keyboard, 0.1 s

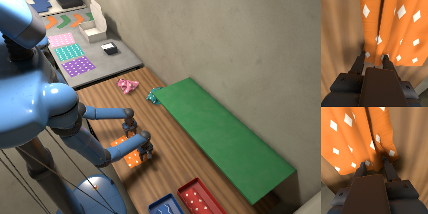R -74 1330 826, 0 100 0, 85 0 53, 53. L -190 1330 1016, 0 100 0, -85 0 -52, 53. Base. Camera 1348, 1 72 70, 100 -2 0

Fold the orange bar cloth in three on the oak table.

R> d2 r2 w1 z5 L> d2 r2 w1 z5
